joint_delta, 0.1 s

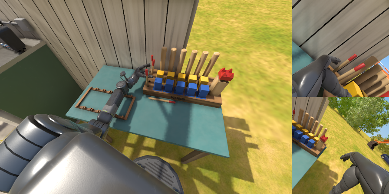R joints 67 87 -39 126 83 -67 26, 418 -332 333, 17 5 -98, 95 25 18, 96, tips 15 -12 123, 23 106 124, 6 106 125, -10 40 67, -21 39 60. L joints 16 20 9 73 116 -29 -8, 606 331 103, 62 -78 4, -78 -62 -3, 96, tips 15 12 123, 24 -106 124, 6 -106 125, -10 -40 66, -21 -39 60. Torso joints 261. Base. Head 31 50. Camera 90 38 601, 50 33 -80, 51 -86 -3

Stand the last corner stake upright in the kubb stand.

Rt500500500i499500500m499500500r500500500l500500500 L488516502514508500512500t500499501i500499500m500501500r500500500l500500500 B500500500
